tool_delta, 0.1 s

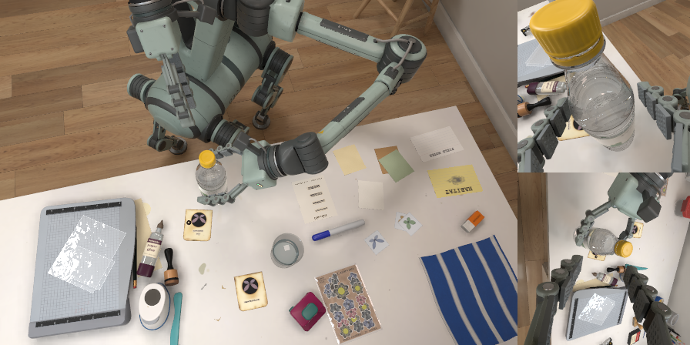R -106 543 343, 22 85 -48, 9 -51 -86, 58. L -81 703 267, -83 56 0, 1 2 100, 88. Camera 810, 4 93 37, 100 -5 0

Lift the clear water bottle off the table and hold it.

L495500503500506499500
